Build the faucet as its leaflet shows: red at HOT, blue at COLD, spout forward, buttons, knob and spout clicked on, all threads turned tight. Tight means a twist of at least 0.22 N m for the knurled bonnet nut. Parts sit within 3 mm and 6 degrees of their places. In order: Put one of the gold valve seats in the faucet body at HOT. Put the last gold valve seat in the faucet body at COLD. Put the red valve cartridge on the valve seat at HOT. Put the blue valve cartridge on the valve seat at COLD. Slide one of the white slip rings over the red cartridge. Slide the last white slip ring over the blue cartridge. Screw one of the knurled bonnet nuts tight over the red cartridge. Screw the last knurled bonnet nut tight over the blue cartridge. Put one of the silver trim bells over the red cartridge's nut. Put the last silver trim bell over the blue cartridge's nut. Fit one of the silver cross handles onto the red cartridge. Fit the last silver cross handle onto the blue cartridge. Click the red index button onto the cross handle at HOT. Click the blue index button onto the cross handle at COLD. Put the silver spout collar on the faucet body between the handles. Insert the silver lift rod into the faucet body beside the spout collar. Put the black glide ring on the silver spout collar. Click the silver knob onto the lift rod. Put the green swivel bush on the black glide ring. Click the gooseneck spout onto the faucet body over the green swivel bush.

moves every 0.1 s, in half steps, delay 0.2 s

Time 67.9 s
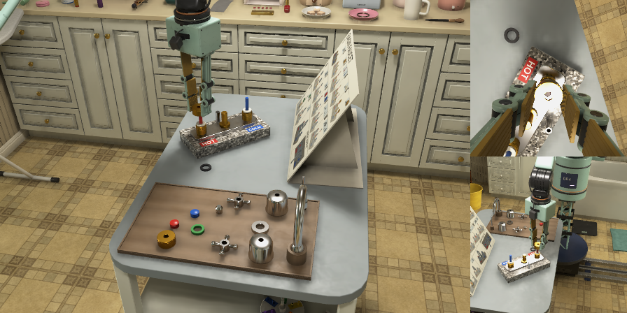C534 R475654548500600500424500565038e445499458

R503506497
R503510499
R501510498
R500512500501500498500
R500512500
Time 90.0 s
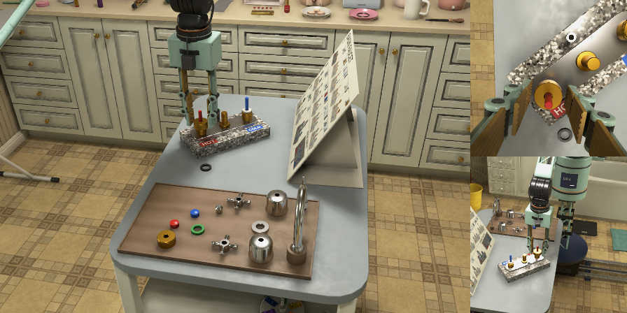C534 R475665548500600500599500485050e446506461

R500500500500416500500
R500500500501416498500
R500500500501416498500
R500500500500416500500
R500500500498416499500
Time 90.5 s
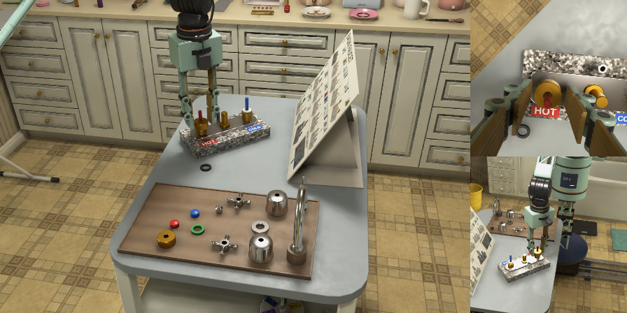C534 R475665548500600501582500558050e446506461

R500500500498416499500
R500500500500416500500
R500500500500416500500
R500500500500416500500
R500500500500416500500
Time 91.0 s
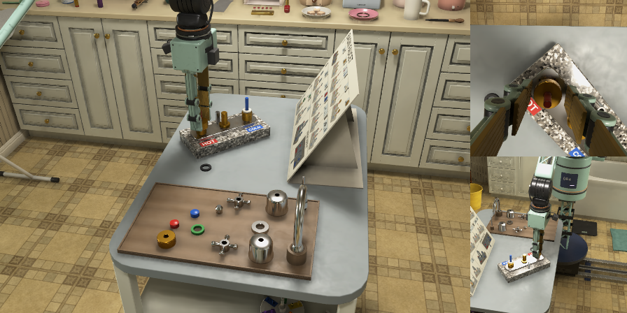C534 R475665548500600500519500598050e446506461

R500500500500416500500
R500500500500416500500
R500500500500416500500
R500500500500422500500
R500500500500442500500
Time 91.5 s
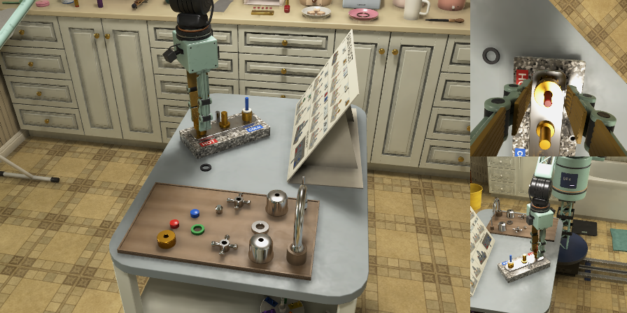C534 R475665548500600500445500584050e446506461

R500500500500464500500
hold
hold
R500500500500500500460
R500500500500500500460
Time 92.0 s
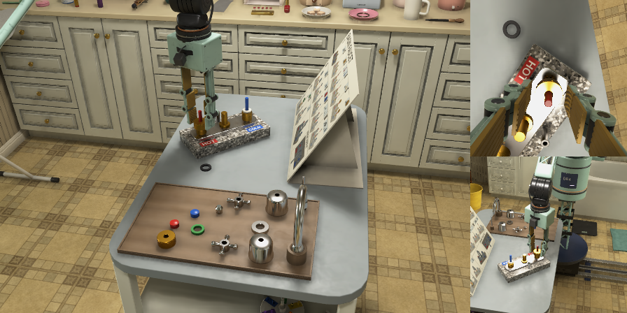C534 R475665548500600500418500558050e446506461

R500500500500500500460
R500500500500500500460
R500500500500500500490
R500500500500500500490
R500500500500500500490
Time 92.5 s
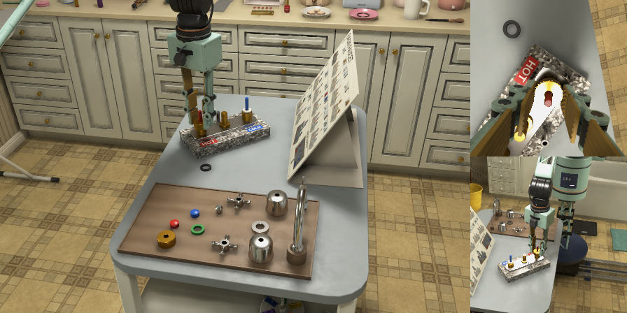C534 R475665548500600500418500558039e446506461

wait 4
R500500500500536500500
R500500500500570500500
R500500500500586500500
R500500500500586500500
R500500500500586500500
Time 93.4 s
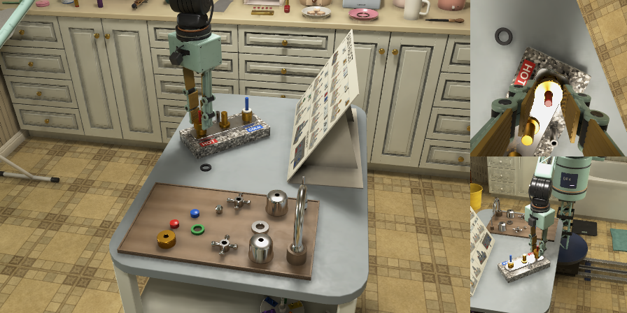C534 R475665548500600500441500580038e446506461

R500500500500586500500
R499500502500586500500
R499500502502578501500
R499500502502558501500
R499500502500540500500
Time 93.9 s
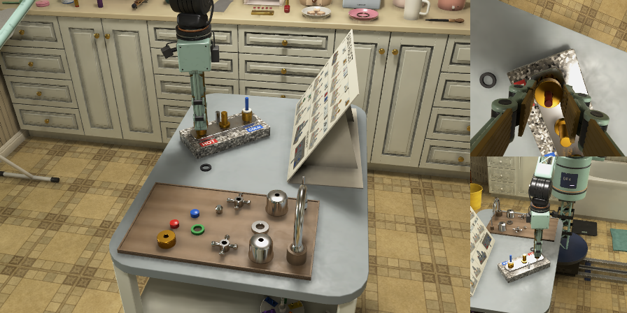C534 R475665548500600500514500599038e446506461

R499500502500530500500
R499500502502528501500
R499500502502528501500
R499500502502528501500
R498500504500526500500
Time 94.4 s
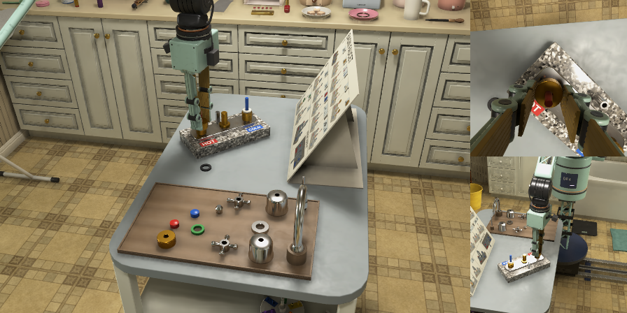C534 R475665548500600500547500588038e446506461

R500500504500536500500
R500500504500558500500
R501500503502576501500
R500500504502584501500
R500500504503586499500
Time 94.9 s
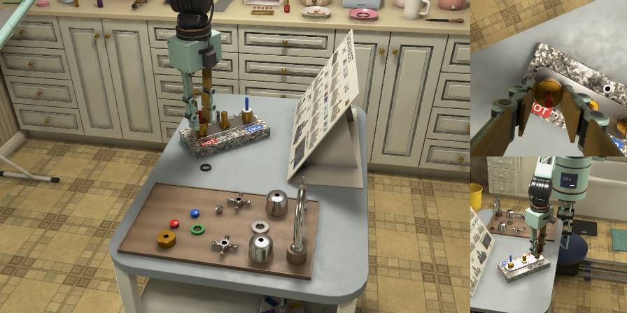C534 R475665548500600499577500564038e446506461

R500500504503582499500
R500500504503562499500
R500498504501540498500
R502498505501528498500
R502498505501528498500
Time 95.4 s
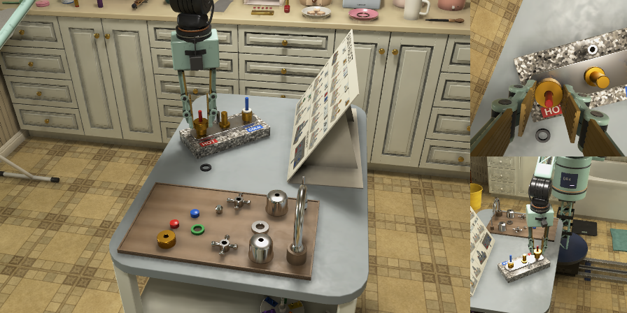C534 R475665547500600500600500502038e446506461

R502498505503528499500
R502498505503528499500
R502498505503528499500
R502498505503534499500
R502498505503556499500
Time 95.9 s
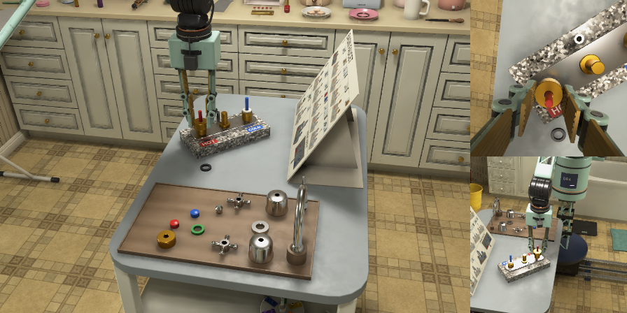C534 R475665547500600499597500477038e446506461

R503498503503576499500
R503498503501584498500
R503498503501586498500
R503498503501586498500
R503498503501586498500
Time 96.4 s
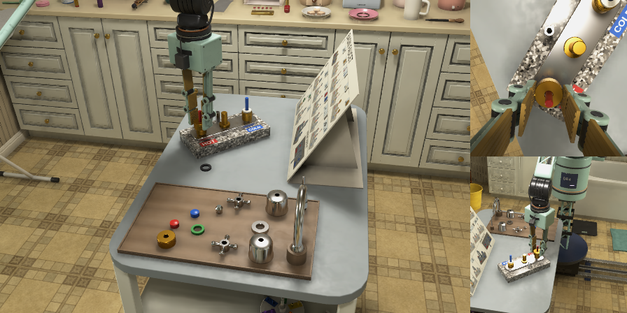C534 R475665548500600500568500427038e446506461

R503498503501586498500
R503498503501586498500
R504498502501586498500
R504498502500584500500
R504498502500568500500
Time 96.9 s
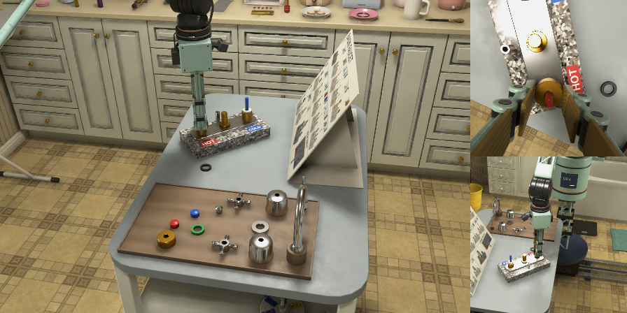C534 R475665548500600500496500400038e446506461

R504498502500546500500
R504498502500532500500
R504498502500528500500
R504498502500526500500
R504498502500528500500
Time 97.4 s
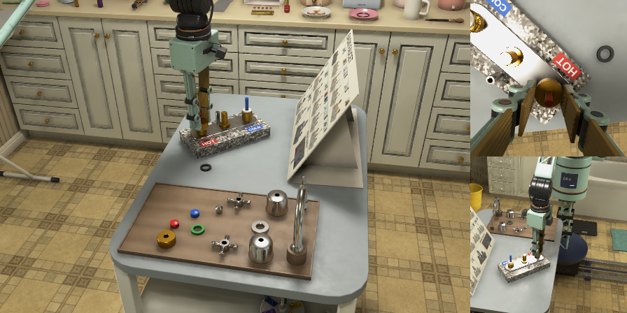C534 R475665548500600500450500414038e446506461

R504498502500528500500
R504498502500528500500
R504498502500528500500
R504498500500528500500
R504498500500526500500
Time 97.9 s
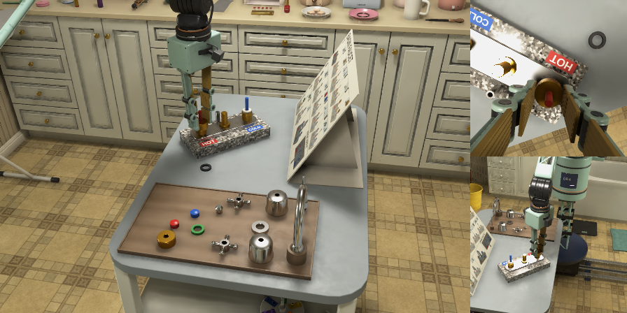C534 R475665548500600500429500429038e446506461

R503498499500528500500
R502498501500528500500
R502498501500528500500
R503498499500528500500
R503498499500532500500
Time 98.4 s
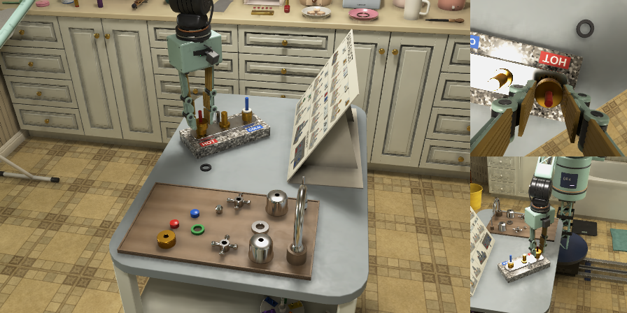C534 R475665548500600500414500449038e446506461

R503498499500550500500
R503498499500572500500
R503498499500568500500
R503498499500538500500
hold
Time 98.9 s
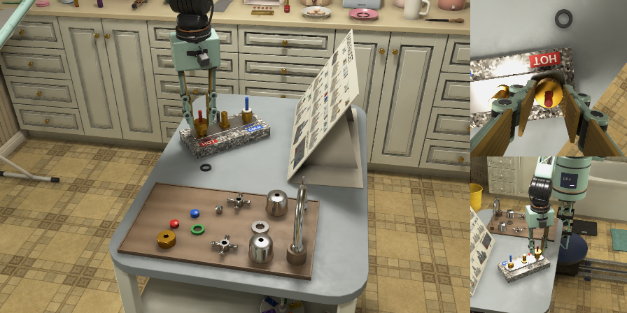C534 R475665548500600500400500493038e446506461

hold
R502498501500498500511
hold
hold
hold
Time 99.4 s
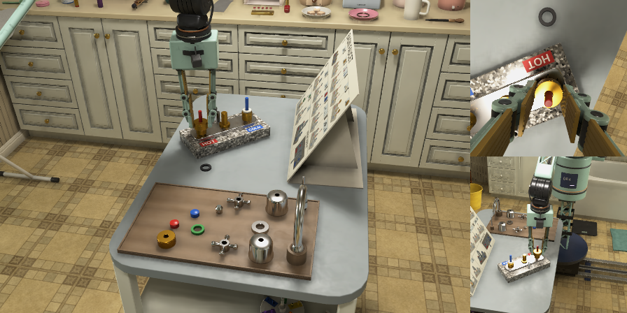C534 R475665548500600500400500503044e446506461

R501500498500496500500
R501500498500470500500
R500500500500438500500
R499500502500418500500
R500500500500414500500
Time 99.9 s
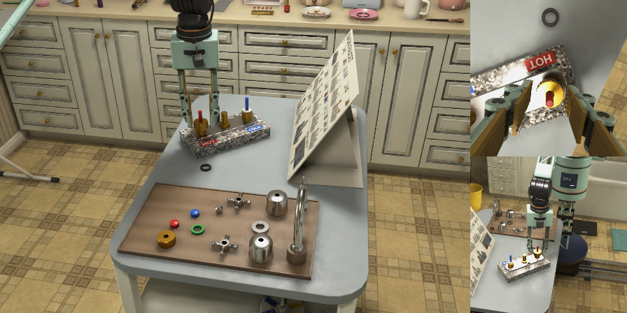C534 R476665548500600500401500488050e446506461

R500500500500414500500
R500500500500414500500
R500500500500416500500
R500500500500416500500
R500500500500416500500
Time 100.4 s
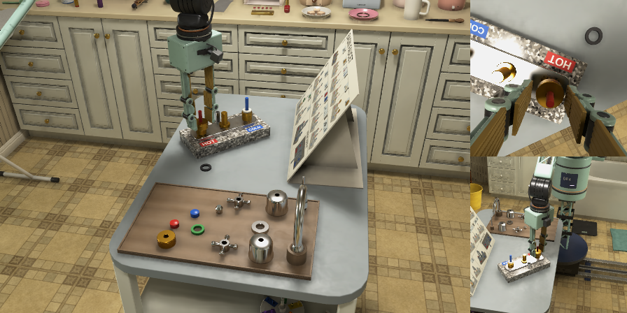C534 R475665548500600500437500422050e446506461

R500500500500416500500
R500500500500414500500
R500500500500414500500
R500500500500416500500
R500500500500416500500
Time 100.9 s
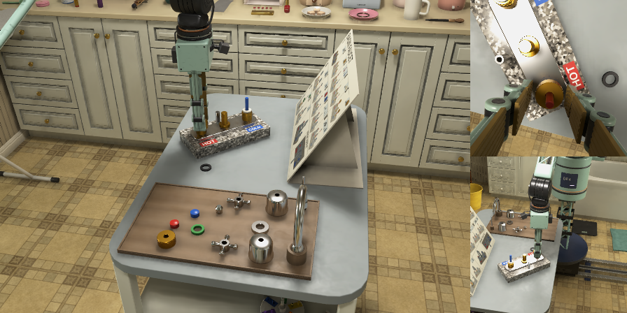C534 R475665548500600500509500400050e446506461

R500500500501416498500
R500500500501416498500
R500500500498416499500
R500498500498414499500
R500500500500414500500
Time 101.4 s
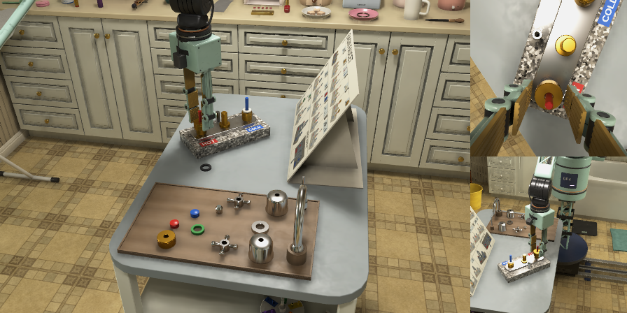C534 R475665548500600501576500435050e446506461

R498500499500416500500
R500500500500416500500
R500500500500424500500
R501500498500444500500
R500500500500468500500
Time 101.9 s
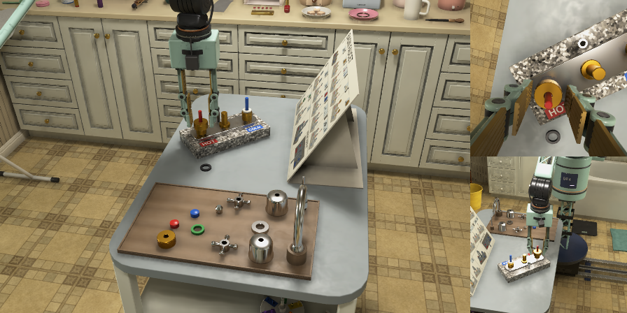C534 R475665548500600500600500506050e446506461

R499502502500486500500
hold
hold
R500500500500502500460
R501498498500502500460
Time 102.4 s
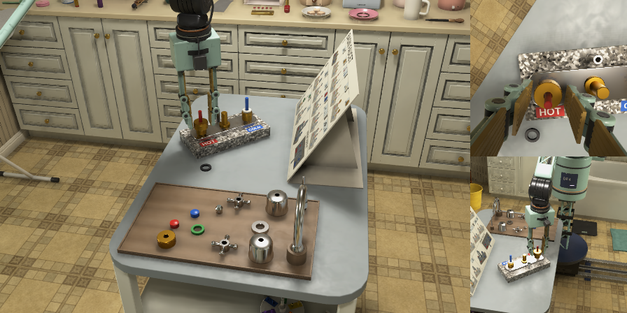C534 R475665548500600500596500527050e446506461

R500498500500500500460
R502500501500500500490
R502500501500500500490
R502500501500500500490
hold
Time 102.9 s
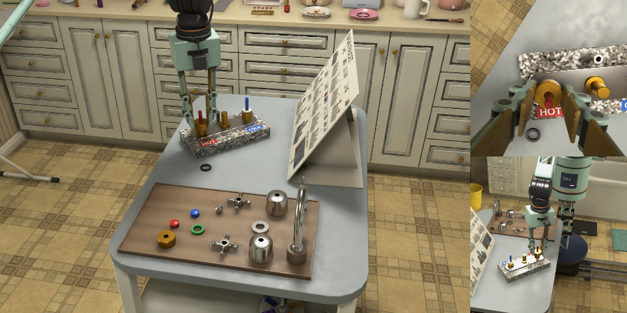C534 R475665548500600500596500527038e446506461

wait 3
R502500501500534500500
R502500501500568500500
R502500501500584500500
R502500501500586500500
R502500501500586500500
R502500501500586500500
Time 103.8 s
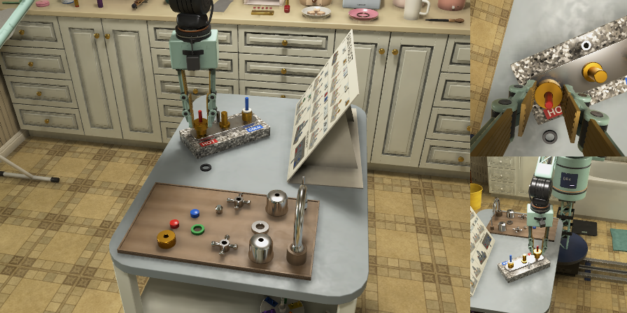C534 R475665548500600500598500482038e446506461

R502500501500584500500
R502498501500584500500
R502498501500586500500
R502498501500586500500
R502498501500586500500
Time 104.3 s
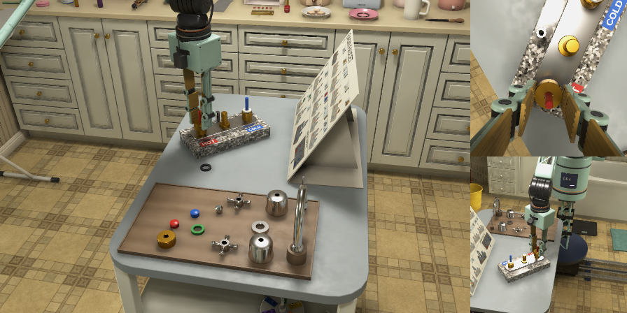C534 R475665548500600500558500419038e446506461

R499498502502584501500
R499498502502584501500
R501498503502586501500
R501498503502586501500
R501498503502584501500
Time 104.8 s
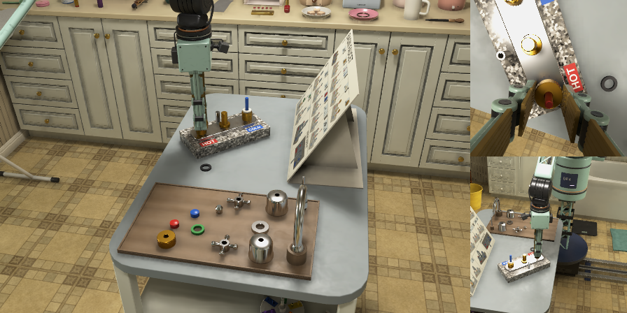C534 R475665548500600500485500401038e446506461

R501498503502584501500
R501498503501584498500
R501498503501584498500
R501498503503584499500
R501498503503584499500
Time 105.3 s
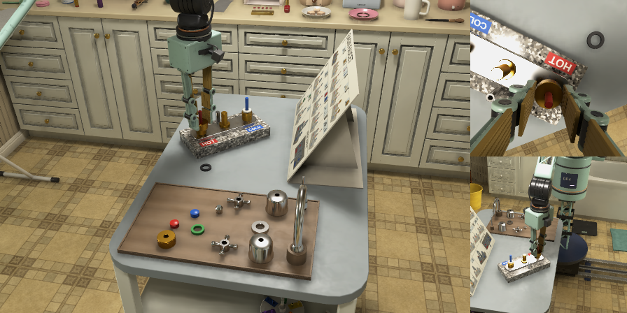C534 R475665548500600499421500439038e446506461

R501498503503584499500
R501498503503566499500
R501498503503534499500
hold
hold
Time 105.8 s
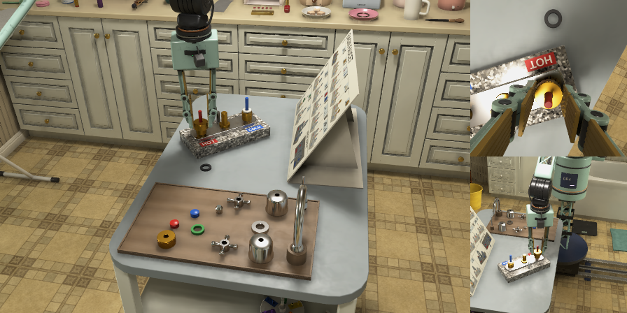C534 R475665548500600500400500501038e446506461

R500500500500500500500
hold
hold
hold
R500500500500500500511
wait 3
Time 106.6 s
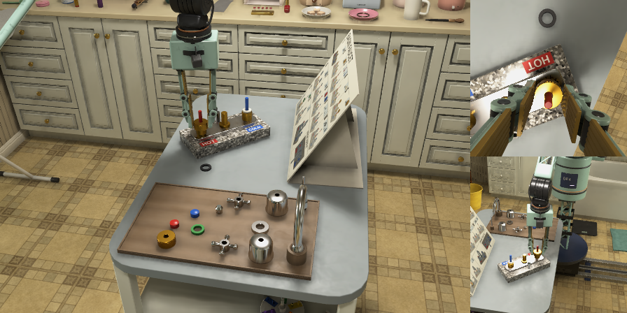C534 R475665548500600500400500503050e446506461

R500500500500498500500
R502500501500472500500
R501498503500440500500
R501498503500420500500
R499498502500416500500
R500500500500416500500
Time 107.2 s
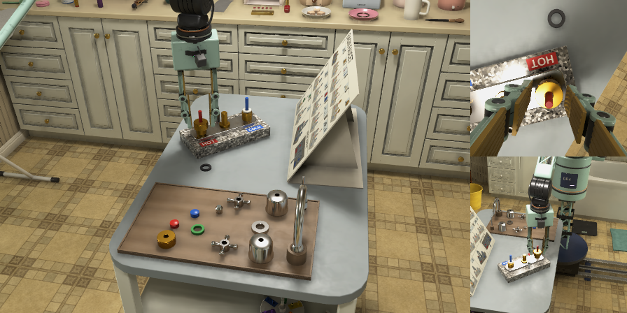C534 R475665548500600500403500475050e446506461

R500500500500418500500
R500500500500418500500
R500500500500416500500
R500500500500416500500
R500500500500418500500
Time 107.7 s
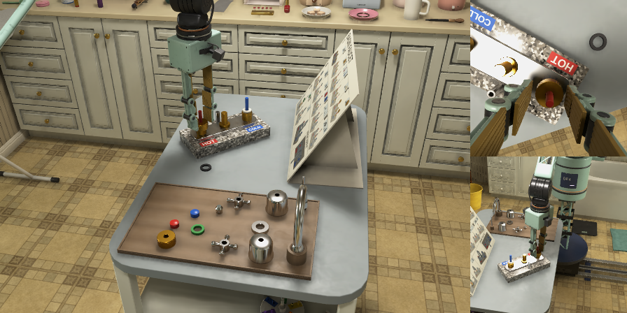C534 R475665548500600500447500415050e446506461

R500500500500418500500
R500500500500418500500
R500500500500434500500
R500500500500456500500
R500500500500478500500
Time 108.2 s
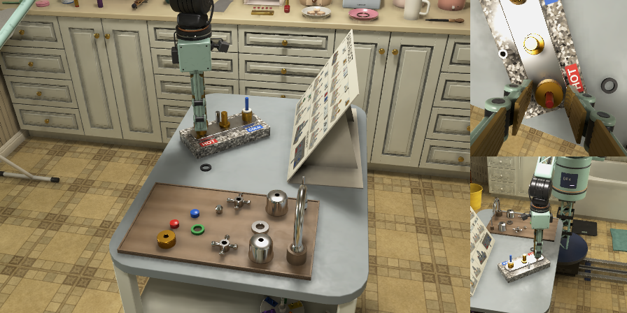C534 R475665548500600500518500402050e446506461

hold
hold
R500500500500502500460
R500500500500500500460
R500500500500500500460
R500500500500500500460
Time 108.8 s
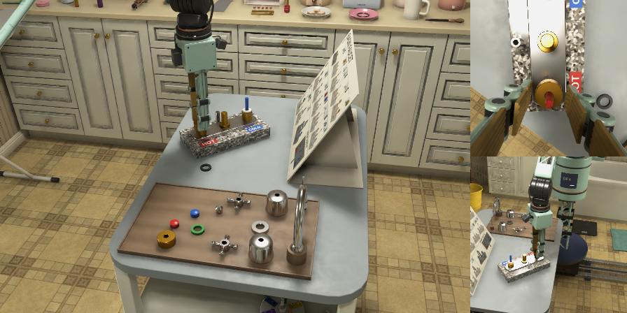C534 R475665548500600500532500405050e446506461

R501500503500500500490
R501500503500500500490
R501500503500500500490
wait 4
R501500503500534500500
R501500503500570500500
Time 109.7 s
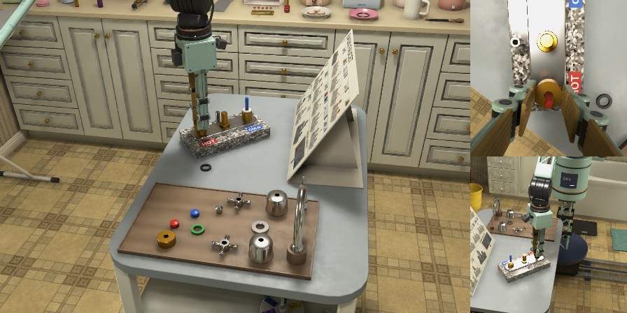C534 R475665548500600500532500405038e446506461

R501500503500586500500
R501500503500586500500
R501500503500586500500
R501500503500586500500
R501500503500586500500
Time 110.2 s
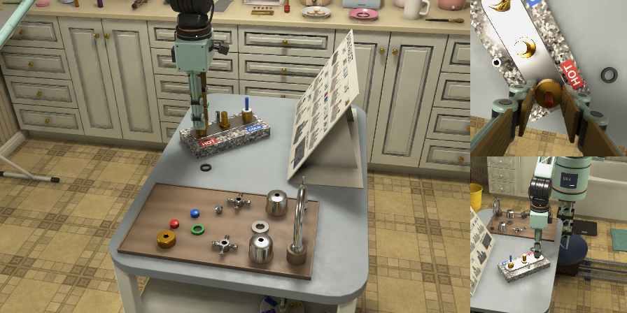C534 R475665548500600500472500404038e446506461

R501500503500586500500
R501500503500586500500
R501500503500586500500
R501500503500586500500
R501500503500586500500
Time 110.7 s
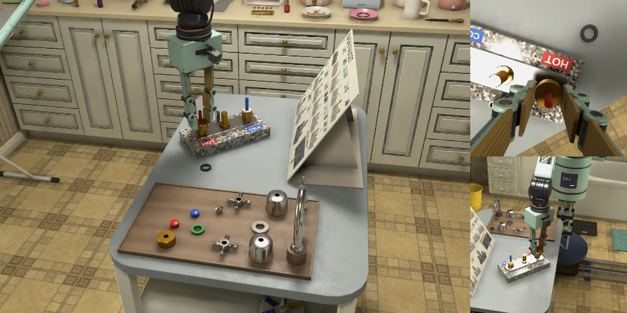C534 R475665548500600500413500451038e446506461

R501500503501568498500
R501500503501536498500
hold
hold
R500500500500500500500
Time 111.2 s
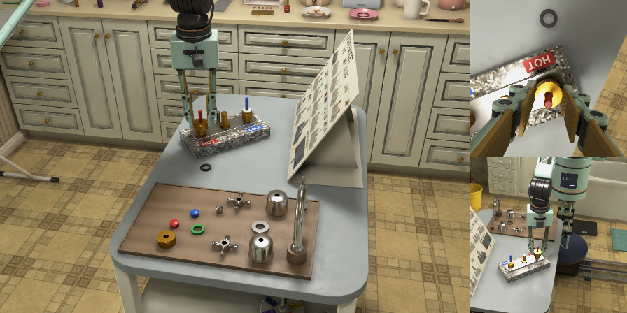C534 R475665548500600500400500502038e446506461

hold
hold
hold
R500500500500500500512
hold
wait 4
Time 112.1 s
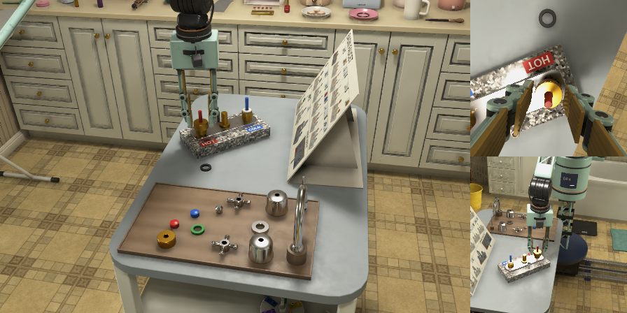C534 R475665548500600500400500502050e446506461

R500500500500498500500
R502500501501474498500
R501500503501442498500
R501500503500422500500
R499500502500416500500
R500500500500416500500
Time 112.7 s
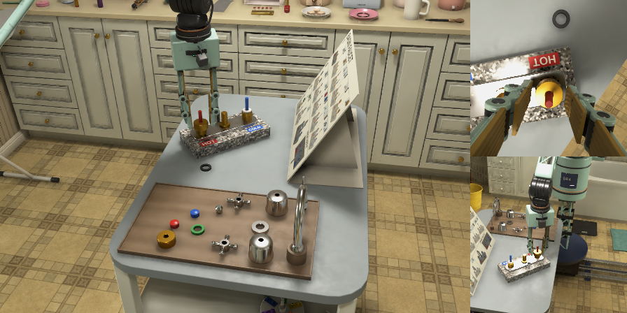C534 R475665548501600500405500468050e446506461

R500498500500416500500
R502500501500416500500
R500500500500418500500
R500500500500418500500
R500500500500416500500
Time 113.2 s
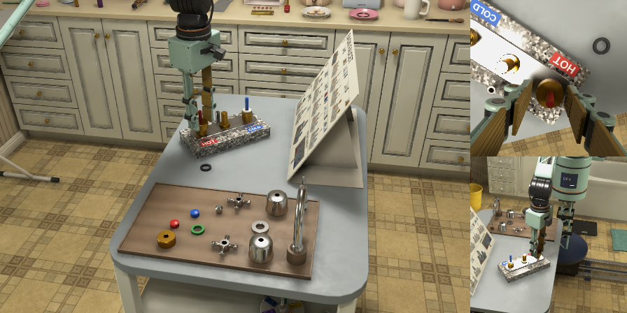C534 R475665548500600500453501412050e446506461

R500500500500416500500
R500500500500418500500
R500500500498436499500
R500500500498456499500
R500500500500478500500
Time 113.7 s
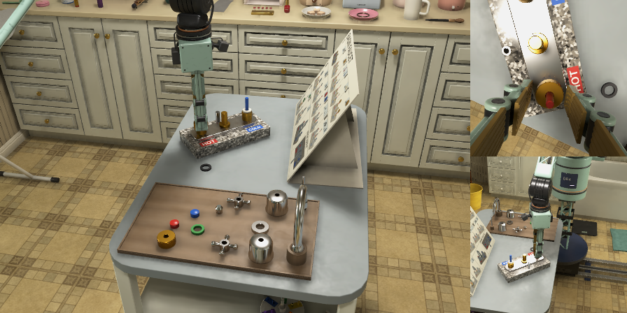C534 R475665548500600500522500403050e446506461

hold
hold
R500500500500502500460
R500500500500500500460
R500500500500500500460
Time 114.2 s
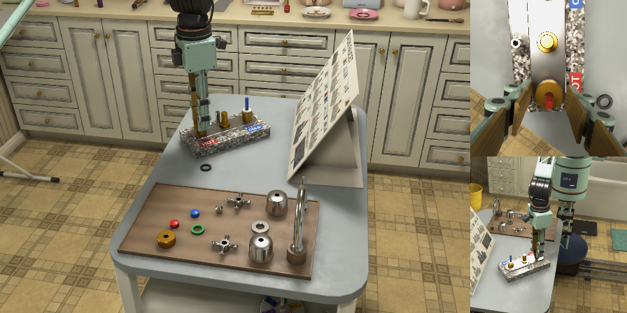C534 R475665548500600500532500405050e446506461

R500500500500500500460
R499500502500500500490
R499500502500500500490
R499500502500500500490
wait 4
R499500502500534500500
R499500502500568500500
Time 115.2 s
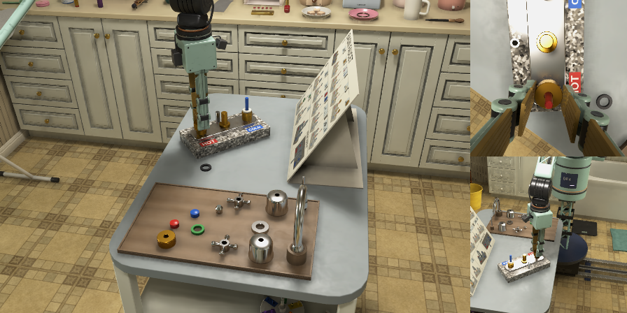C534 R476665548500600500532500405039e446506461

R499500502500586500500
R499500502500586500500
R499500502500582500500
R500500500500500500500
hold
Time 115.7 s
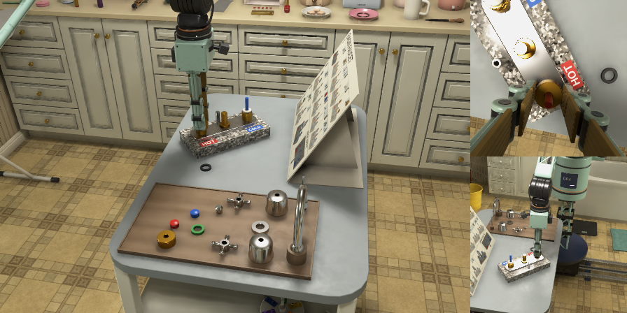C534 R475665548500600500473500404039e446506461

hold
hold
hold
R502500501501504498500
R502500501501534498500
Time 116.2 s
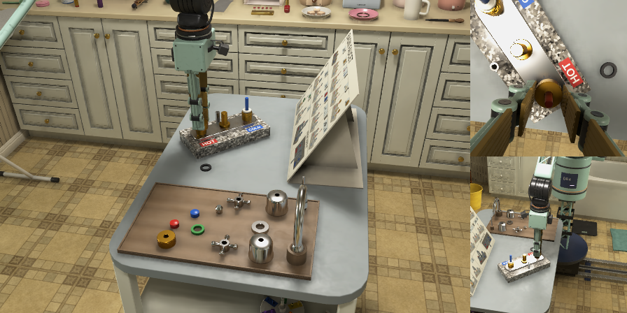C534 R475665548500600500479500402039e446506461

R502500501501568498500
R500500500502588501500
R501500503502584501500
R501500503503554499500
hold
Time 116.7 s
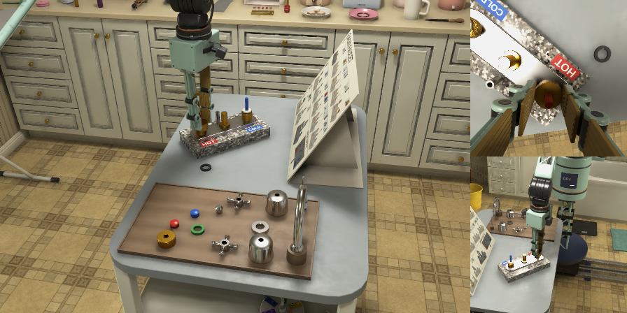C534 R475665547501600501438501421038e446504460

R500498504497510501500
hold
hold
R500502500498500499500
hold
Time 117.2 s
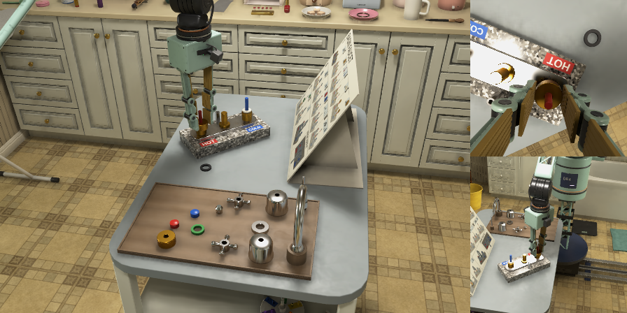C534 R476665547500600500427500432038e447505460

hold
hold
R500502500500500500510
R500502500500500500500
hold
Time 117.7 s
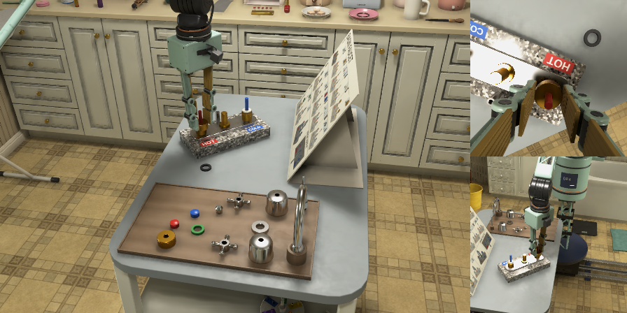C534 R475665547500600500427500432038e446506461

hold
hold
hold
R499472502500502500500
R499444502
